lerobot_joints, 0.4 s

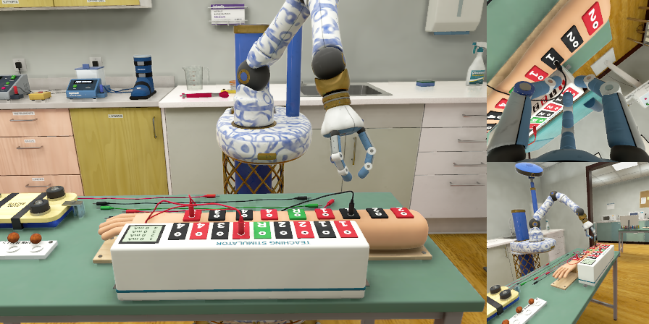R joints -52 37 -42 105 -125 -28 136, 588 204 988, 41 17 -89, 84 32 45, 24, tips 0 -20 147, 17 10 146, -18 10 147. Torso joints 581. Base. Camera 1356 -24 1297, -94 -1 -34, -1 100 -2
{"j1.pos": -52.5, "j2.pos": 36.5, "j3.pos": -41.7, "j4.pos": 105.0, "j5.pos": -124.7, "j6.pos": -28.4, "j7.pos": 135.9, "grip.pos": 17, "thumb_x.pos": 0.0, "thumb_y.pos": -20.0, "thumb_z.pos": 146.6, "index_x.pos": 17.4, "index_y.pos": 10.2, "index_z.pos": 146.3, "middle_x.pos": -17.5, "middle_y.pos": 10.1, "middle_z.pos": 146.7, "t1.pos": 580.7, "forward.pos": 0.0, "left.pos": 0.0, "turn_left.pos": 0.0}

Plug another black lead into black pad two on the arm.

{"j1.pos": -52.8, "j2.pos": 36.4, "j3.pos": -42.1, "j4.pos": 104.8, "j5.pos": -124.7, "j6.pos": -28.3, "j7.pos": 136.4, "grip.pos": 17, "thumb_x.pos": 0.0, "thumb_y.pos": -20.0, "thumb_z.pos": 146.6, "index_x.pos": 17.4, "index_y.pos": 10.3, "index_z.pos": 146.2, "middle_x.pos": -17.8, "middle_y.pos": 9.9, "middle_z.pos": 147.2, "t1.pos": 580.7, "forward.pos": 0.0, "left.pos": -0.1, "turn_left.pos": 0.0}
